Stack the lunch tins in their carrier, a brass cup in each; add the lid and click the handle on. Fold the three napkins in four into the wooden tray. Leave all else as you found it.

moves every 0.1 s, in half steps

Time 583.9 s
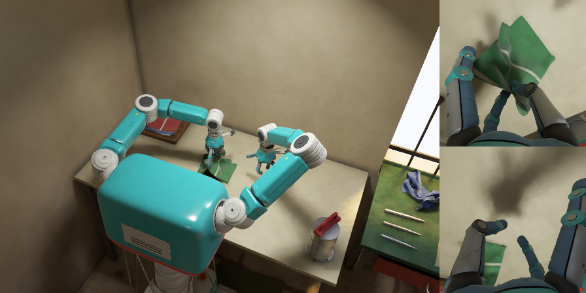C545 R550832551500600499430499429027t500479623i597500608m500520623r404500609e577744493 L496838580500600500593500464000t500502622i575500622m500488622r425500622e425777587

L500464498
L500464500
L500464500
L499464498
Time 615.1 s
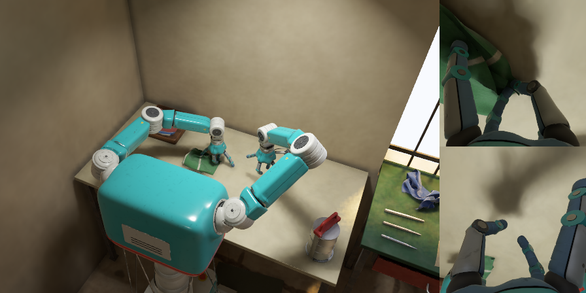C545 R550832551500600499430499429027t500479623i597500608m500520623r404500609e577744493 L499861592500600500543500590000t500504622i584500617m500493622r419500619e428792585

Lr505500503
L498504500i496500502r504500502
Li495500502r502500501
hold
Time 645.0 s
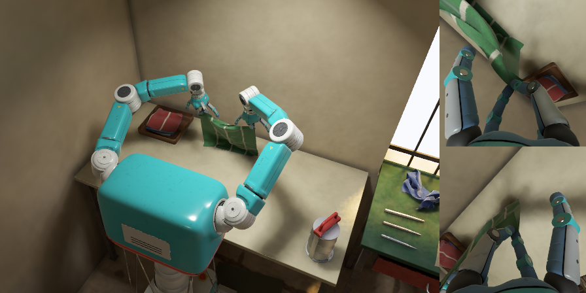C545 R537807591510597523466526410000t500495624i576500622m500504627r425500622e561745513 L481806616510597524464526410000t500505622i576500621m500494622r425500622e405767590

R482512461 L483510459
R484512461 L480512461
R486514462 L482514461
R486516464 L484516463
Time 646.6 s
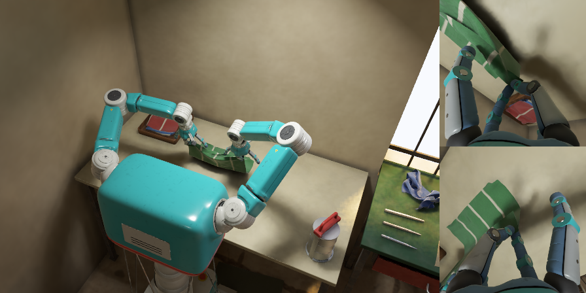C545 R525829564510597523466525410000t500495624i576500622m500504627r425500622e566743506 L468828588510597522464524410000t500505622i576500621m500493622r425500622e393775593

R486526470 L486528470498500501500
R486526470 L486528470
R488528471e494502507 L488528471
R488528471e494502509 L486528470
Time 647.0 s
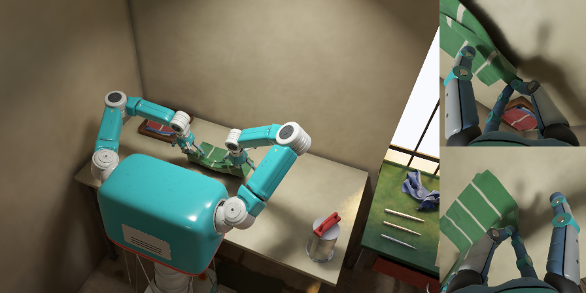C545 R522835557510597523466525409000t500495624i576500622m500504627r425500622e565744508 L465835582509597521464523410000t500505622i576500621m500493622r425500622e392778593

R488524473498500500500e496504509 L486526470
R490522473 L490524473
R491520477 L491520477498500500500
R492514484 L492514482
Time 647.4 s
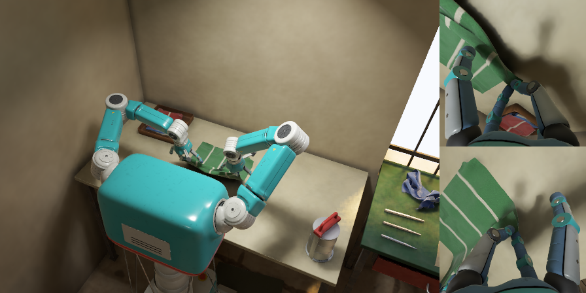C545 R520841552510597522466524409000t500495624i576500622m500504627r425500622e564745510 L463840576509597521464523409000t500505622i576500621m500493622r425500622e392781593

R494510488 L494508488
R497504493 L497504493
hold
hold
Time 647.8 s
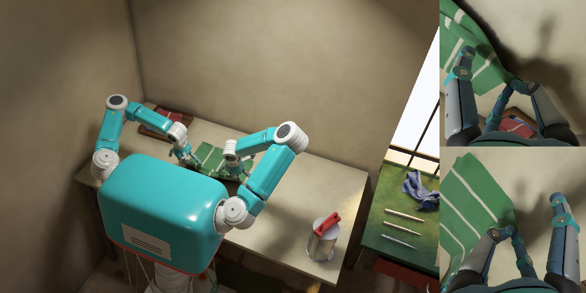C545 R519843550510597522466524409000t500495624i576500622m500504627r425500622e564746510 L462842575509597520464522409000t500505622i576500621m500493622r425500622e392782593

hold
R499500496 L497500493
R496504491 L496504491500500502500
R495510486 L493510486
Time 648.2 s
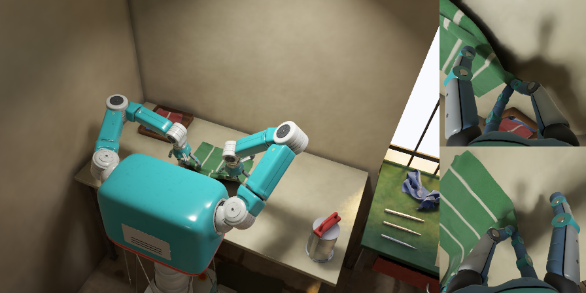C545 R519844549510597522466524409000t500495624i576500622m500504627r425500622e564746511 L461843574509598520464522409000t500505622i576500621m500493622r425500622e392783593

R493512484 L492514484498500501500
R494514482501500502500 L492516482
R492516482 L490516481498502501500
R492516480 L490516479
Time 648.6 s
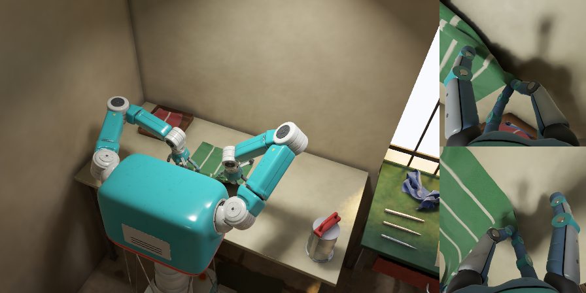C545 R517847546509597522465524409000t500495624i576500622m500504627r425500622e564748512 L460847570508598518463520409000t500505622i576500621m500493622r425500622e392785593

R492516482e491506510 L490518479496500501500
R492516482 L490518481
R492516482 L490518481498500501500
R494516482 L492520482498500501500
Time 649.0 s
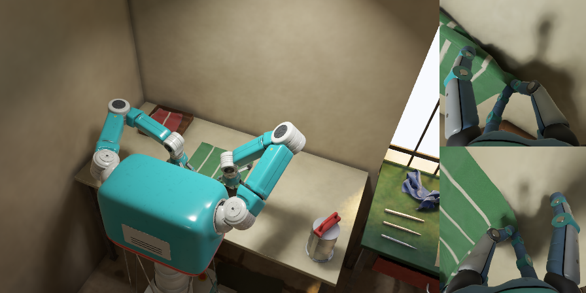C545 R516852542509597522465524409000t500495624i576500622m500504627r425500622e563750514 L458852566507598516463517409000t500505622i576500621m500493622r425500622e392789594

R493518484 L493522484495500503500
R495516486 L493518488
R496514489 L494516490498500501500
R498510491 L496512491
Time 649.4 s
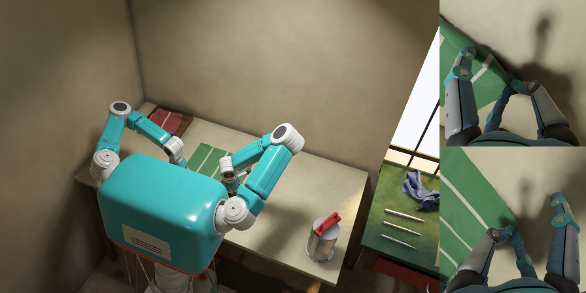C545 R515855540509597522465524409000t500495624i576500622m500504627r425500622e563754517 L456856563505599513463515408000t500505622i576500621m500493622r425500622e393792593

R497506493 L497508495498500500500
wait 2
R500498498
L499498498
hold
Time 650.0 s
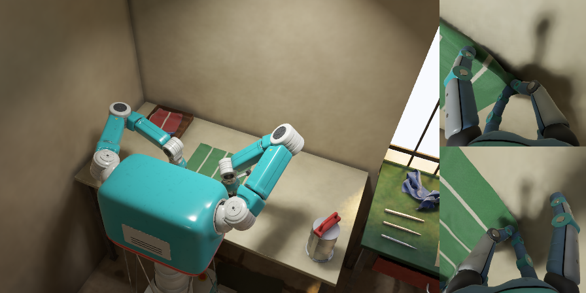C545 R515856539509597522465524409000t500495624i576500622m500504627r425500622e563755517 L456857563506599513463514408000t500505622i576500621m500493622r425500622e392793593

hold
Rt500524482m500461470 Lt500481485m500528477r499500500
Rt500511490i506500497m500476483r494500497 Lt500492493i506500497m500516488r493500497
Rt500489498i512500493m500500495r486500492 Lt500513499i514500492m500492498r486500492
Rt500475499i519500488m500525496r483500490 Lt500525501i517500490m500476501r485500490
Rt500473500m500532496r486500490 Lt500527502i514500490m500472502r486500490
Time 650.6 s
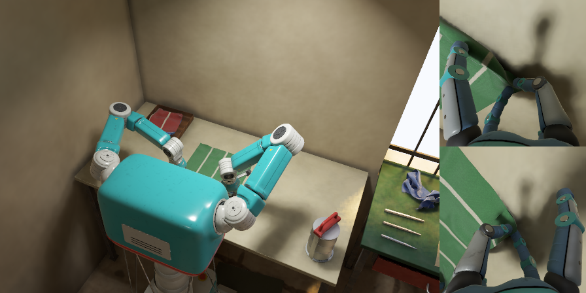C545 R515856539509597522465524409007t500485622i587500616m500505624r413500616e563755517 L456857563506599513463514408014t500515622i587500615m500488620r414500616e392793593

Ri510500493m500529498r491500493 Lt500517501i509500493m500479502
Rt500494500m500515499r495500496 Lt500506500m500490501
Rm500504500 Lm500497500r497500498
Ri502500498
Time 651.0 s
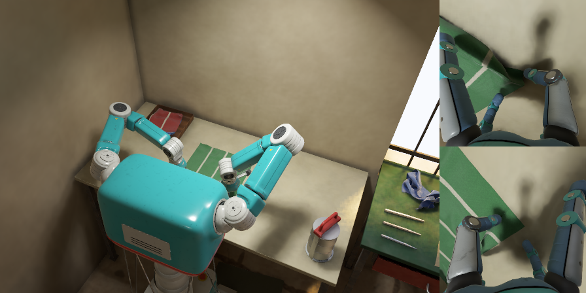C545 R515856539509597522465524409051t500468623i595500610m500532623r404500608e563755517 L456857563506599513463514408051t500532623i596500609m500468623r404500608e392793593

Ri502500498m500500501
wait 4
R499488496498500500500 L500486500
R499476494496500501500 L500474500498500501500
R497464493493500504500e503468480 L498462500
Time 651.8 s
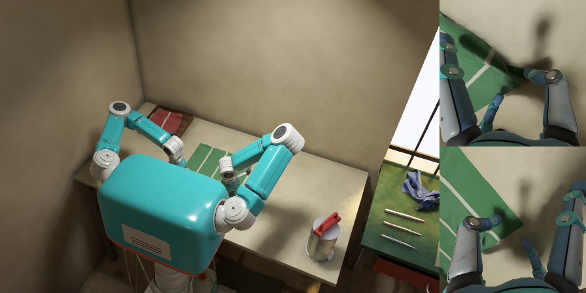C545 R515854538509597521465523409051t500468623i595500610m500532623r404500609e563753516 L456855563505599512463513408051t500532623i596500609m500468623r404500609e392791593

R497460493491500504500 L500456500498498501500
R500460498489500504500 L501456504496494501500
R503464503489500504500 L502462511496486501500
R504474507493500503500 L504472511498474500500
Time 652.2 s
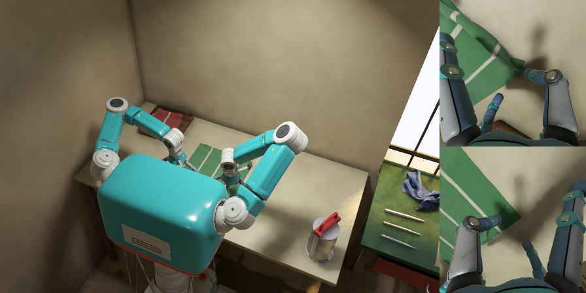C545 R515846538506599513465514408051t500468623i595500610m500532623r404500609e564747511 L456846565504599510468510406051t500532623i596500609m500468623r404500609e391786593

R504482507498500501500 L502482509499466498500
R504486507498500501500 L502488509499462498500
R506488510 L504488509499462498500
R506490512498502500500 L506488512499462498500e500490500
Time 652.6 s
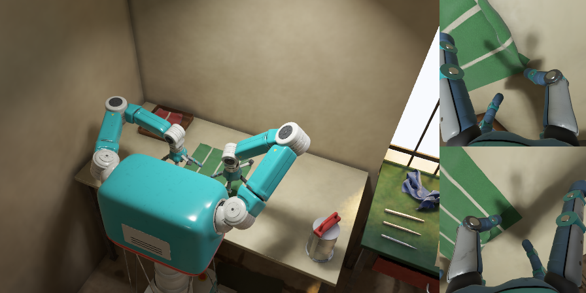C545 R516843540505599511465512407051t500468623i595500610m500532623r404500609e566746509 L457844567503600509495509401051t500532623i596500609m500468623r404500609e391785593

R506488512498502501500 L505488514499462498500
R506488512 L503490513497462497500
R508490510 L504490511497462497500
R507490512498502500500 L504488511499462498500
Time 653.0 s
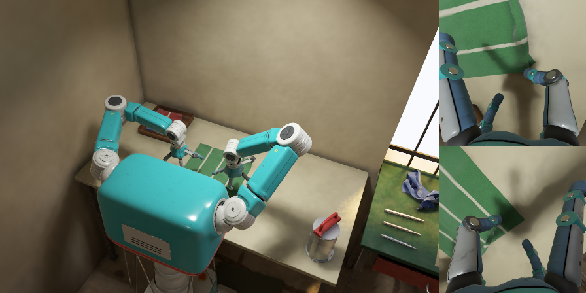C545 R518842543504599510464511407051t500468623i595500610m500532623r404500609e567746508 L458842570502600508524507403051t500532623i596500609m500468623r404500609e390784593

R506490512 L504488511499464498500
R506488512498500501500 L503490513499464498500
R506488512 L503490513499462498500
R506490512 L503490513499462498500
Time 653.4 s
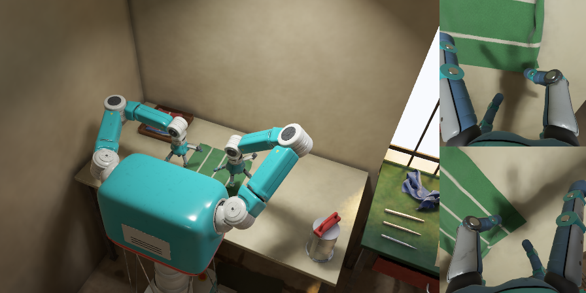C545 R519840546503600508463509407051t500468623i595500610m500532623r404500609e568746507 L459840573502600507550505414051t500532623i596500609m500468623r404500609e390783593

R506490512498502501500 L503488513499462498500
R507488512 L503488513498462500500
R507488512 L506488512498464500500
R506490512498500500500 L506490512499462498500
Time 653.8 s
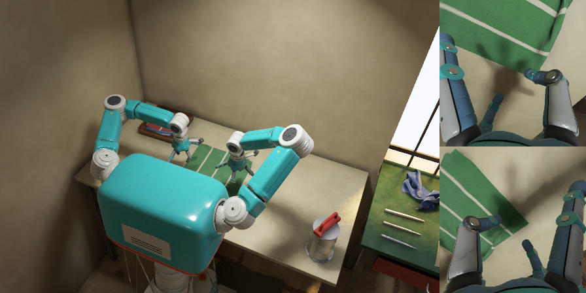C545 R521838549503600507462508408051t500468623i595500610m500532623r404500609e568746507 L460838576501600506573503431051t500532623i596500609m500468623r404500609e390783593

R505490514 L503490513499462496500
R505490514498502501500 L503492513499462498500
R506492512 L506492512499464498500
R507492512 L506492512499464498500
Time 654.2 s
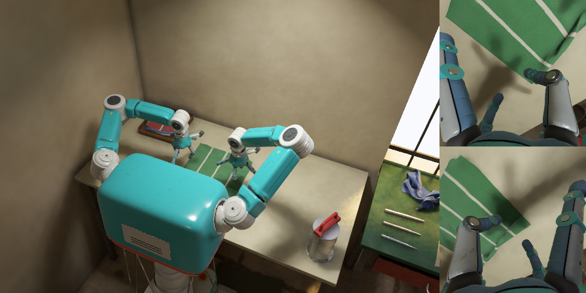C545 R522836552502600505461506408051t500468623i595500610m500532623r404500609e569747507 L461837579502600505589501455051t500532623i596500609m500468623r404500609e390782593

R506492512498500500500 L505492514499462498500
R506494512 L503494513498462500500
R506496512 L504494511500464500500e506488499
R506494512500500502500e496498501 L506494512500464500500e506490499
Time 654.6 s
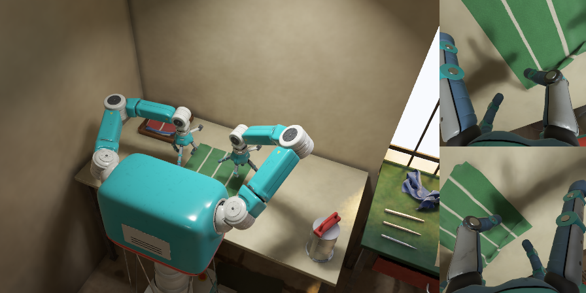C545 R523836555502600504461505408051t500468623i595500610m500532623r404500609e569748508 L462836582501600504598500482051t500532623i596500609m500468623r404500609e391781593

R506494512e496496501 L506494512498462500500
R506494512e500502502 L504496511498462500500
R506496512498502500500 L503496513500462500500
R506496512 L506496512500462500500
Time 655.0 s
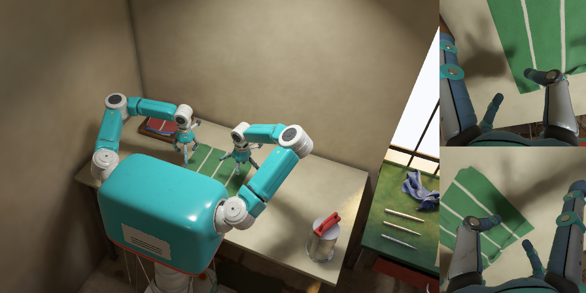C545 R525835558501600503461504408051t500468623i595500610m500532623r404500609e568748508 L463835585500600504599500511051t500532623i596500609m500468623r404500609e392781593

R506496512 L506496512498462500500
R506496512 L506496512498462500500
R506498512498500501500 L505496514500462500500
R506496512 L503496513500464500500
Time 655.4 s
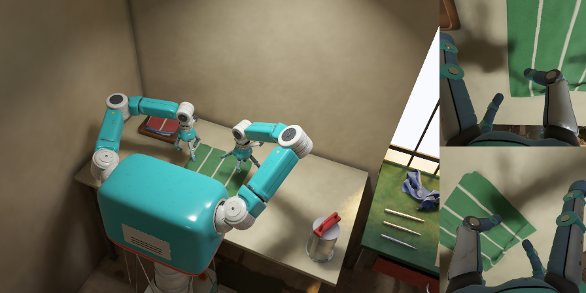C545 R526835561501600502460503408051t500468623i595500610m500532623r404500609e568749509 L465835588499600503592500539051t500532623i596500609m500468623r404500609e393781593

R506496512 L503496513500464498500
R506496512 L504496511500462498500
R506496512500500500500 L506496512498462500500
R505496514 L506496512498462500500
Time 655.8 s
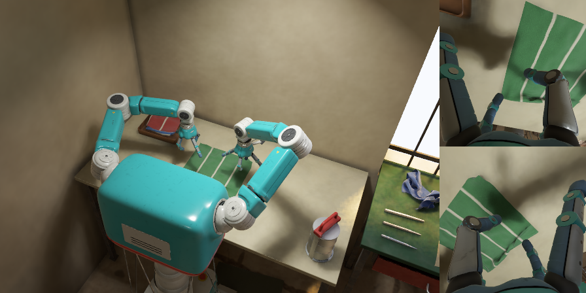C545 R528835563501600502460502408051t500468623i595500610m500532623r404500609e568750510 L466835591500600502577499563051t500532623i596500609m500468623r404500609e394781593

R506496512498500500500 L505496514500464500500
R506496512 L503496513500464500500
R506496512 L504496511498462500500
R504496511500502502500 L504496509498466500500
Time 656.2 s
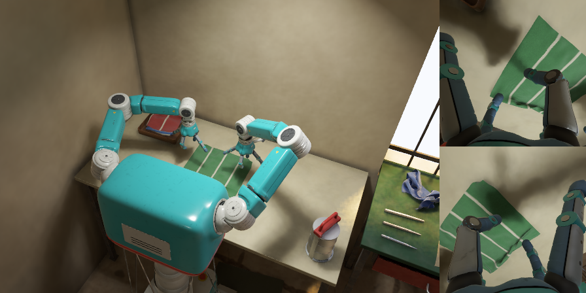C545 R529834566501600501460501408051t500468623i595500610m500532623r404500609e568752511 L467834594499600501556500583051t500532623i596500609m500468623r404500609e395781593

R504496509 L504496509500472500500
R505496505 L503498507500478500500
R501496502 L501498504500486500500
L500498502500492500500
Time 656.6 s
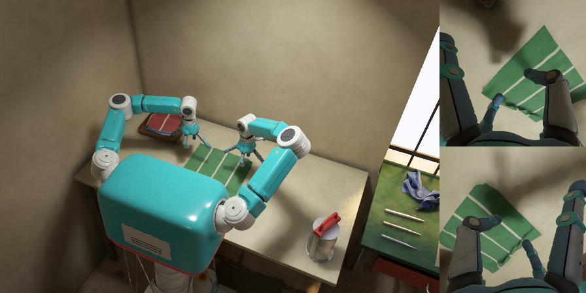C545 R530834568500600501460500409051t500468623i595500610m500532623r404500609e568752512 L468834596499600500541500591051t500532623i596500609m500468623r404500609e396781593

L500496500
L500496498
hold
R499498498
R493504494
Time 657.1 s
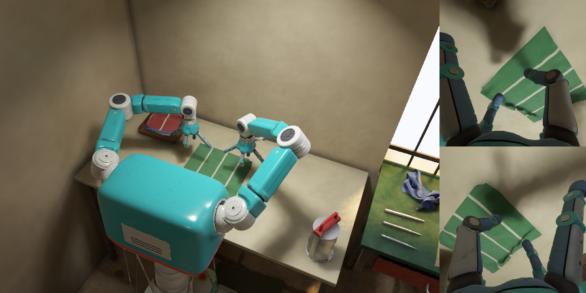C545 R530834568500600501460500409051t500468623i595500610m500532623r404500609e567752512 L468834596499600500540500592051t500532623i596500609m500468623r404500609e396781593

R484510488
R476516480
R471520477
R467524474
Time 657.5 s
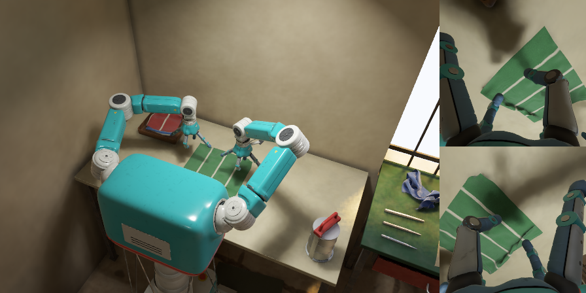C545 R525838565500600501460500409051t500468623i595500610m500532623r404500609e566753513 L468834596499600500540500592051t500532623i596500609m500468623r404500609e396781593

R464526471498500500500
R462526471
R464526471
R464528471
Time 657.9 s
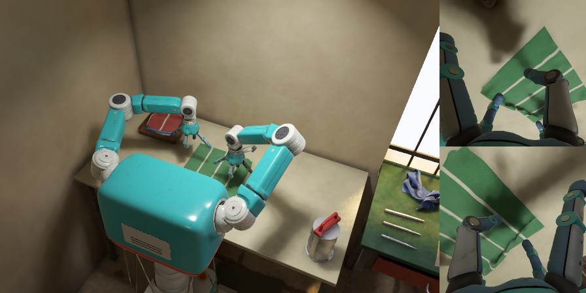C545 R517844559500600500460500408051t500468623i595500610m500532623r404500609e563754516 L468834596499600500540500592051t500532623i596500609m500468623r404500609e396781593

R466528471e477502517
R469532474
R474536480
R485540486
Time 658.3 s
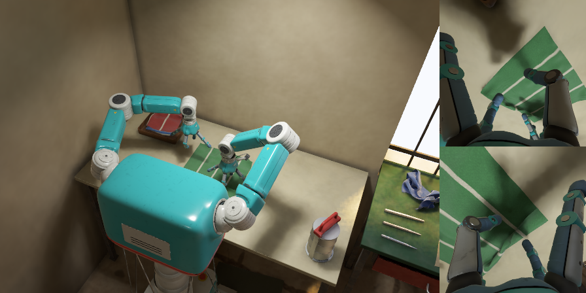C545 R510852553500600499460500409051t500468623i595500610m500532623r404500609e559756520 L468834596499600500540500592051t500532623i596500609m500468623r404500609e396781593

R493538494
R499528498
R499520498
R500508500
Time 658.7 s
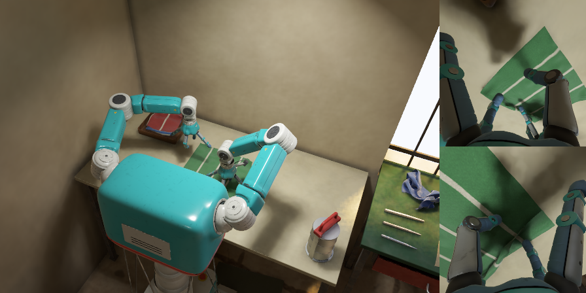C545 R509859553500600499460499409051t500468623i595500610m500532623r404500609e557760523 L468834596499600500540500592051t500532623i596500609m500468623r404500609e396781593

hold
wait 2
R499498498
R499500498
R500502498
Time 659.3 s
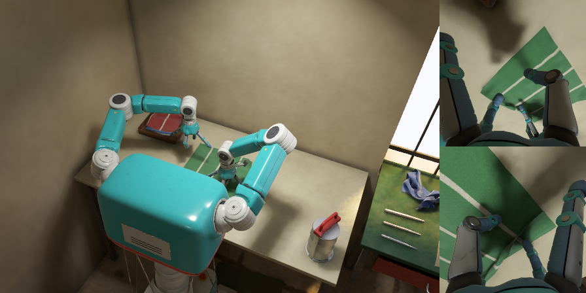C545 R509860553500600499460499409051t500468623i595500610m500532623r404500609e557760523 L468834596499600500540500592051t500532623i596500609m500468623r404500609e396781593

R500504500
hold
R499502498
R499504498
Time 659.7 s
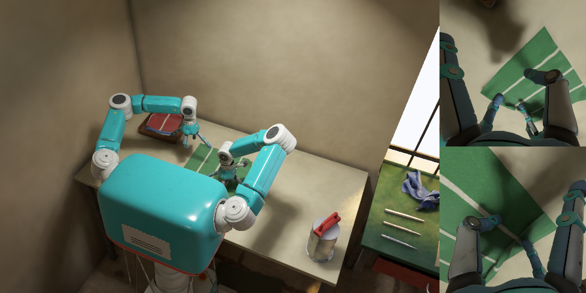C545 R509861553500600499460499409051t500468623i595500610m500532623r404500609e557761523 L468834596499600500540500592051t500532623i596500609m500468623r404500609e396781593

R500504498
R500504498
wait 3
R500502498t500490500m500511501
R499502496t500479500m500522501
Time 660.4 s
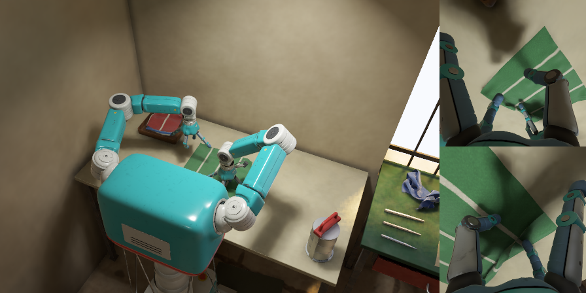C545 R509861553500600499460499409056t500464623i595500610m500533622r404500609e557761524 L468834596499600500540500592051t500532623i596500609m500468623r404500609e396781593

R497502493t500470499m500533499
R496500491t500473498m500534498
R496502489t500491499m500529496
R498500491t500503501m500517496
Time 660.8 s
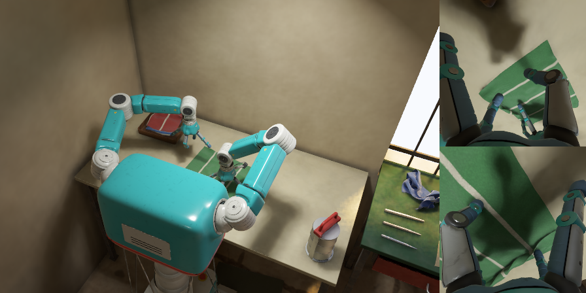C545 R509862551500600499460499409117t500437622i595500610m500568621r404500609e557761524 L468834596499600500540500592051t500532623i596500609m500468623r404500609e396781593

R497498493t500511501m500504499
R496500493t500515501i500500499m500483504r501500501
R496500491t500521500i498500501m500467504r503500503
R496502491t500500501i502500498m500490502r500500499
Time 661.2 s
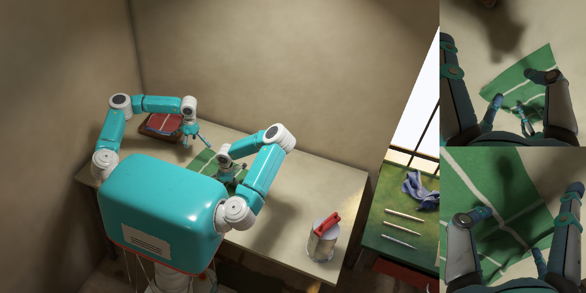C545 R508861550500600500460500409088t500454623i591500613m500556623r405500610e557760524 L468834596499600500540500592051t500532623i596500609m500468623r404500609e396781593

R498504491m500494501r499500499
R499504494t500501500i503500498m500483500r501500501
R499502494t500516498i499500501m500470496r505500504
R500502492t500517498i496500503m500474497r505500504
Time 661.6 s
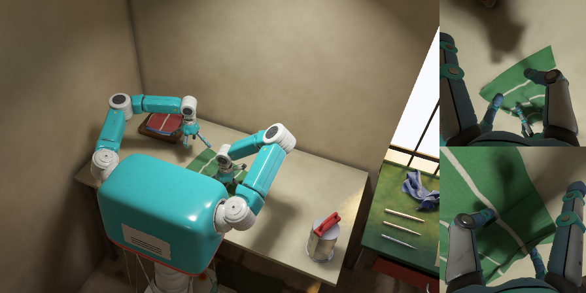C545 R508861549500600499460499409065t500459623i593500612m500537622r407500612e557760523 L468834596499600500540500592051t500532623i596500609m500468623r404500609e396781593

R497502493t500512498i494500505m500484497r505500504
R496500493t500511499i494500504m500491499r505500504
R497498493t500507499i494500504m500497500r506500504
R499500496t500504500i497500502m500499501r506500504
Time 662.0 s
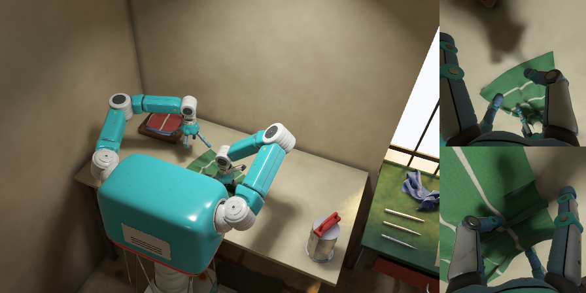C545 R507862548500600499460499409042t500470621i585500617m500526621r414500616e556760524 L468834596499600500540500592051t500532623i596500609m500468623r404500609e396781593

Rt500502500i498500501r503500502
Rt500501501m500501501r502500501
Rt500500501i501500499m500502501r499500499
Ri504500497r497500498
Ri505500497m500502501r495500496
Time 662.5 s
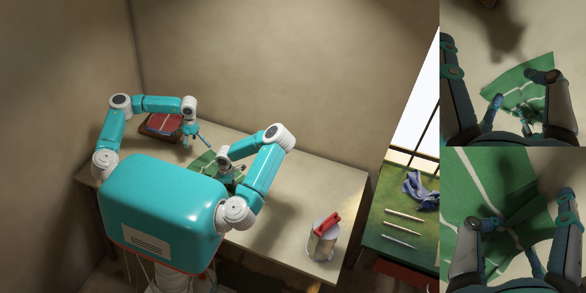C545 R507862548500600500460500409042t500471622i585500617m500527621r415500617e556760524 L468834596499600500540500592051t500532623i596500609m500468623r404500609e396781593

R500496498t500499501i505500497r495500497
R500486498t500498501i505500496m500503501r494500496
R499472498t500498501i506500495m500504501r493500495
R499460498i503500497m500504501r494500495
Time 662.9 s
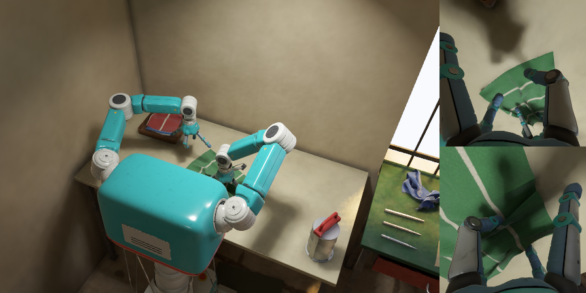C545 R507859548500600499460499409046t500469623i591500613m500529622r408500612e557758523 L468834596499600500540500592051t500532623i596500609m500468623r404500609e396781593

R502454500i507500494
R507452504t500499500i506500495r498500498
R513452507
R518454510i502500498
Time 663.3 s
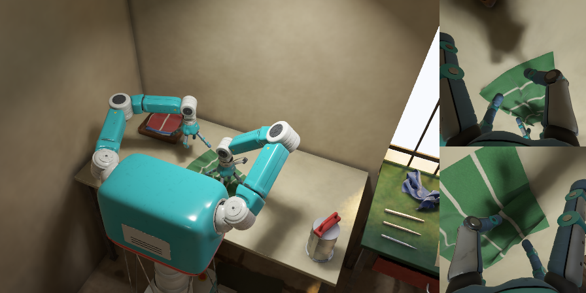C545 R509849549500600499460499409050t500468623i596500609m500532623r404500609e560753518 L468834596499600500540500592051t500532623i596500609m500468623r404500609e396781593

R523458514
R527460517
R527460517
R527458517
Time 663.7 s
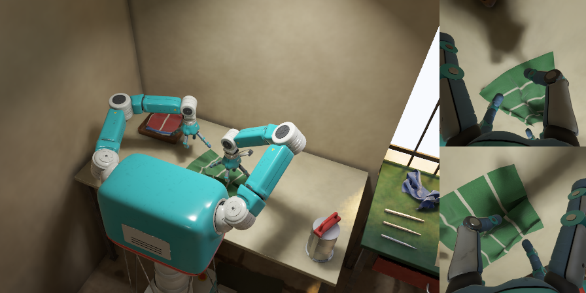C545 R514841552500600499460499409050t500468623i596500608m500532623r404500609e564750514 L468834596499600500540500592051t500532623i596500609m500468623r404500609e396781593

R525460514
R522466513
R518472510
R513480507
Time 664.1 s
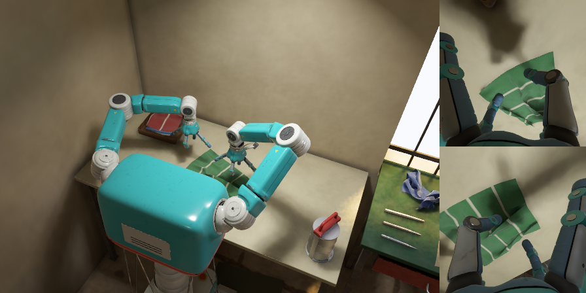C545 R520834555500600499460500409050t500468623i597500608m500532623r404500609e567748510 L468834596499600500540500592051t500532623i596500609m500468623r404500609e396781593

R507488504
R502492500
hold
R499498498
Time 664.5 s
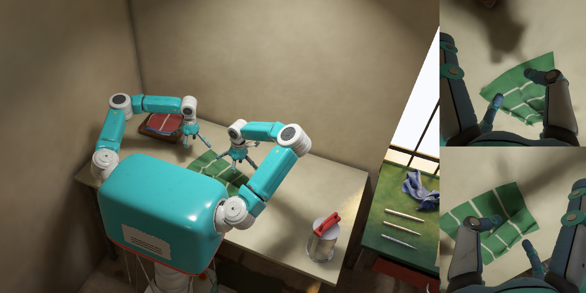C545 R521832556500600500460500409050t500468623i597500608m500532623r404500609e567748509 L468834596499600500540500592051t500532623i596500609m500468623r404500609e396781593

hold
hold
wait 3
R497502493t500505500m500495500 L510500494t500495500m500504500
R495506486 L523502489
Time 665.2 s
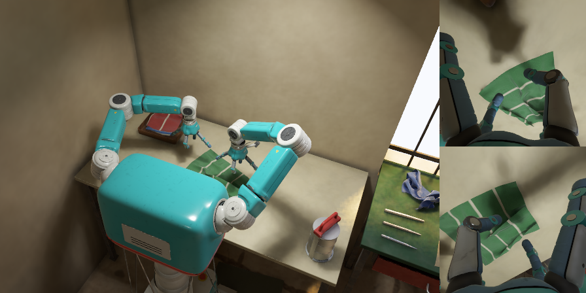C545 R520833556500600500460500408048t500469623i597500608m500531623r404500609e567748509 L468835596499600500540500592049t500531623i596500609m500469623r404500609e397781593

R492510480t500505500 L536504486t500495500m500504500
R492512473t500505500m500495500 L545506482t500495500m500504500
R490516471t500505500m500495500e499494498 L550510479t500495500m500504500
R489516469t500505500 L554510478500500498500t500495500m500504500
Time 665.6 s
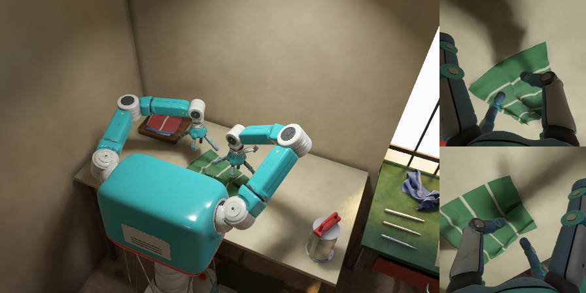C545 R519836551500600499460500409036t500476623i597500608m500525623r404500609e567747509 L478837592499600500540500592037t500524623i596500609m500473623r404500609e406782592

R486516470t500505500m500495500 L556510478t500495500m500504500
R487516468t500505500m500495500 L556508478t500495500m500504500
R489516469t500505500m500495500 L556508478t500495500m500504500
R489516469t500505500m500495500 L556510480t500495500m500504500
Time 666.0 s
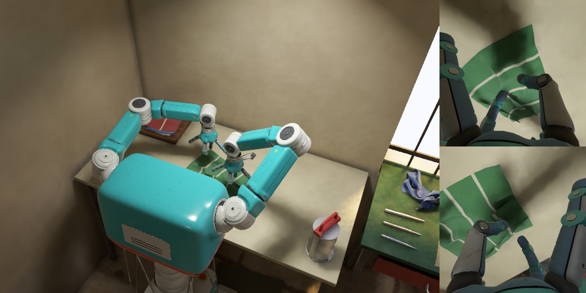C545 R516840544500600499460500409024t500482623i597500608m500520623r404500609e566747509 L490839588500600500540500592027t500518623i596500609m500478623r404500609e418784590

R488516471502500500500t500505500m500495500 L554510478t500495500m500504500
R488516471t500505500m500495500 L554510478t500495500m500504500
R488516471t500505500m500495500 L554512478t500495500m500504500
R490520473t500505500m500495500 L552518479500502498500t500495500m500504500
